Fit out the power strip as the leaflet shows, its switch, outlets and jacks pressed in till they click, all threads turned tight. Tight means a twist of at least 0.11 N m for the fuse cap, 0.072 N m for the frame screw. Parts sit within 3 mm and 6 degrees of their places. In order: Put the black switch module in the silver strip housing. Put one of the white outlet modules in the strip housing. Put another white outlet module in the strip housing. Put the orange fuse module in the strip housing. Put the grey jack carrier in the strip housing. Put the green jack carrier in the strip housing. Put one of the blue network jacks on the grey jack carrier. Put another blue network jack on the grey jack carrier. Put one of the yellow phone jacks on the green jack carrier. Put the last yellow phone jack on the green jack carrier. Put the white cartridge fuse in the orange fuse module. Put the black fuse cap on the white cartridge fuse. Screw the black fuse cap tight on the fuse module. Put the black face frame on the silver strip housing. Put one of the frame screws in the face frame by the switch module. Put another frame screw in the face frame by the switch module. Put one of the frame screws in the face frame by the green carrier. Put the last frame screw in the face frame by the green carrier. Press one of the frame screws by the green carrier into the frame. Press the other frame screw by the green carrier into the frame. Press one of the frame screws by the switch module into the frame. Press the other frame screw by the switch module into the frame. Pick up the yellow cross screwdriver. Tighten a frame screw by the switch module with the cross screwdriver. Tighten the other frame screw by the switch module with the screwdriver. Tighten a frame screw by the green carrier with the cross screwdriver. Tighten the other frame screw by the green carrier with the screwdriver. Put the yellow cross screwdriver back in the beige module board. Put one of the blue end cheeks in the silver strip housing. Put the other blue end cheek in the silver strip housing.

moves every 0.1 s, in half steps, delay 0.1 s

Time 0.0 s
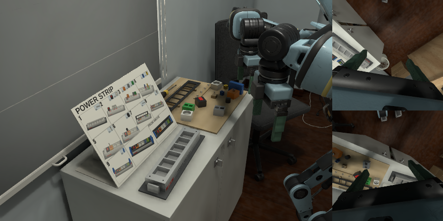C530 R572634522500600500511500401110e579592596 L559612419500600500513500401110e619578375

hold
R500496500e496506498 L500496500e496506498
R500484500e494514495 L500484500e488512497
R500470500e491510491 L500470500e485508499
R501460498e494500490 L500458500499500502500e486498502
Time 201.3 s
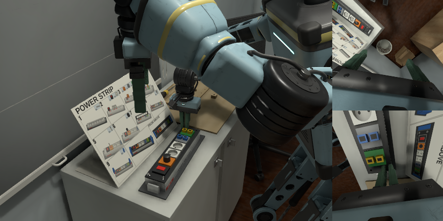C530 R515674516500600500409500541008e553610581 L486577396500600501500501400110e538555351

R500500500500500500500
R500500500500500500510
R500500500500500500506
R500496500
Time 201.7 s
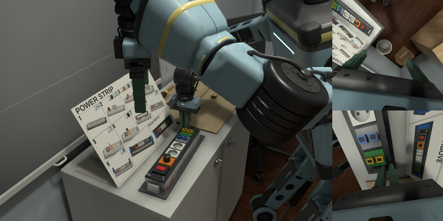C530 R515674516500600500409500541017e553610581 L486577396500600501500501400110e538555351

R501476503
R503456512
R514458545
R526472575
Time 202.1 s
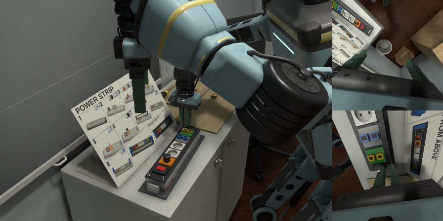C530 R516669517500600500409500541014e554608583 L485577396500600501500501400110e538555351

R532488594e566454565
R536496600500502500503
R534500599
R534502599
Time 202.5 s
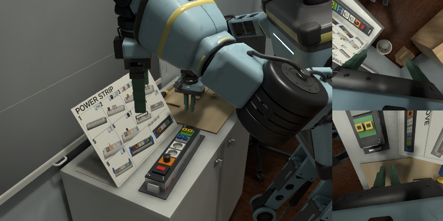C530 R522665536500600500409500542016e568599596 L486577396500600501500501400110e538555351

R535502602
R536500600
R533500601
R533502601
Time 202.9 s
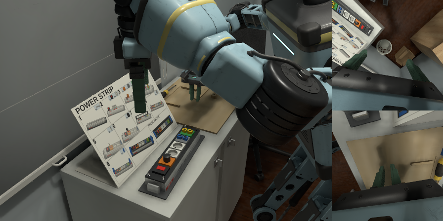C530 R530665558500600500409500542017e585588605 L486577396500600501500501400110e538555351

R535502602
R536500600
R536500600501502498500
R534500599501502498503
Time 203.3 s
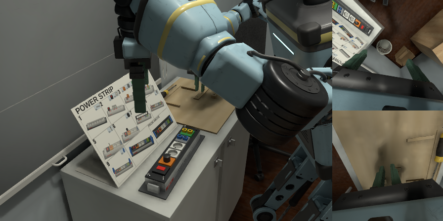C530 R537665580500600500409500542017e600576608 L486577396500600501500501400110e538555351

R534502599
R536500600e535476497
R537500602
R534502599
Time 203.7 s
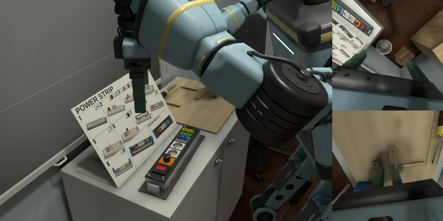C530 R545665602500600500410500543020e608569608 L486577396500600501500501400110e538555350

R535510593
R528516580
R518526551
R508532524
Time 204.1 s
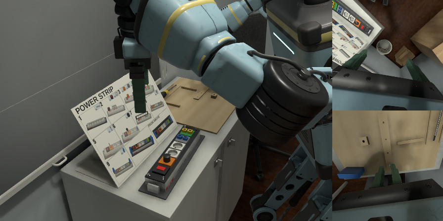C530 R552667622500600500410500543020e611566608 L486577396500600501500501400110e538555350

R501526507
R500516500
R499508497
R500504500
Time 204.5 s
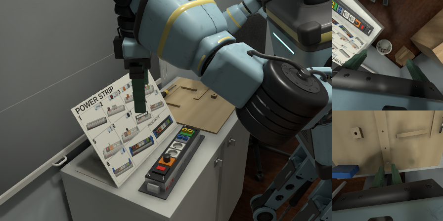C530 R553673625500600500410500543020e609569608 L486577396500600501500501400110e538555351

hold
hold
hold
R500522500
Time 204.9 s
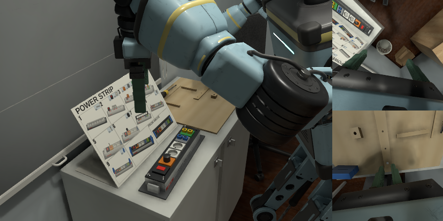C530 R553673625500600500410500543020e609569608 L486577396500600501500501400110e538555351

R502544501
R502548501
R500538500
R501522498
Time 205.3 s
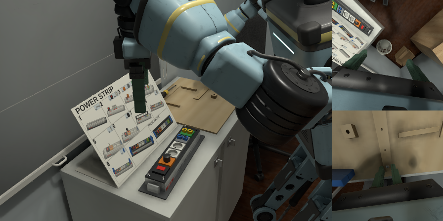C530 R553681626500600500410500543020e605573608 L485577396500600501500501400110e538555351

hold
R500500500
R500500500500500500480
hold
